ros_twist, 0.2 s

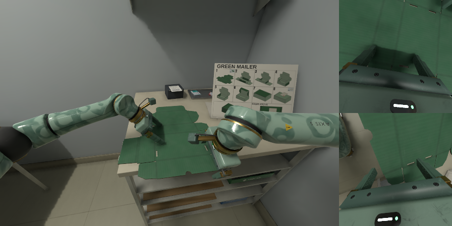R 495 -105 862, 31 7 -95, 92 25 32, 110. L 614 92 849, 17 -63 -76, -97 -25 -1, 104. Base. Head 6 34. Camera 237 10 1213, 83 9 -56, 11 -99 0

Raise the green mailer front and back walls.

right_twist: {linear: {x: 0.047, y: 0.017, z: -0.069}, angular: {x: 0.00, y: 0.00, z: 0.00}}
right_gripper: {position: 0.110}
left_twist: {linear: {x: 0.001, y: -0.001, z: -0.003}, angular: {x: 0.00, y: 0.00, z: 0.00}}
left_gripper: {position: 0.104}
cmd_vel: {linear: {x: 0.000, y: 0.000}, angular: {z: 0.00}}
head: {pan: 0.00, tilt: 0.00}
